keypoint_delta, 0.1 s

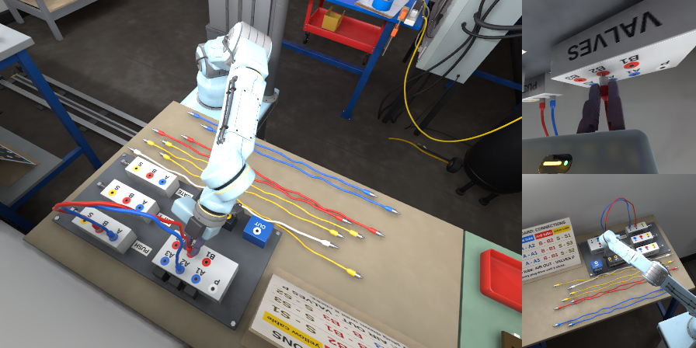R -91 577 191, -36 81 -47, 79 -1 -62, 12. Camera 665, 8 82 56, 100 -9 0

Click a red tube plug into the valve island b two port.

R500512500504501497496501503
